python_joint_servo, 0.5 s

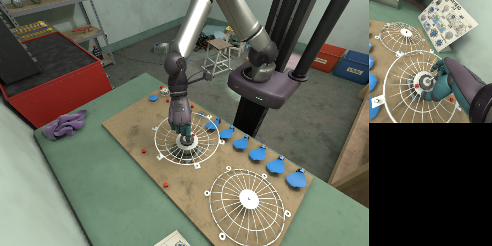R joints 60 43 60 104 -4 34 -51, 524 -8 137, -9 9 -99, 73 69 0, 43, tips 15 7 124, 15 87 125, 6 43 74, -10 40 66, -21 39 60. Torso joints 667. Base. Camera 795 263 626, -45 -48 -76, -70 71 -3
arm.servo_j([1.044, 0.749, 1.052, 1.819, -0.077, 0.586, -0.897])
arm.gripper.move(0.043)
arm.move_thumb(0.015, 0.007, 0.124)
arm.move_index(0.015, 0.087, 0.125)
arm.move_middle(0.006, 0.043, 0.074)
arm.move_ring(-0.010, 0.040, 0.066)
arm.move_little(-0.021, 0.039, 0.060)
torso.move(0.667)
base.move(0.000, 0.000, 0.000)

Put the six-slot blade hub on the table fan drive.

arm.servo_j([1.500, 0.616, 1.226, 2.003, 0.015, 0.587, -1.004])
arm.gripper.move(0.045)
arm.move_thumb(0.015, 0.006, 0.124)
arm.move_index(0.015, 0.088, 0.125)
arm.move_little(-0.021, 0.039, 0.059)
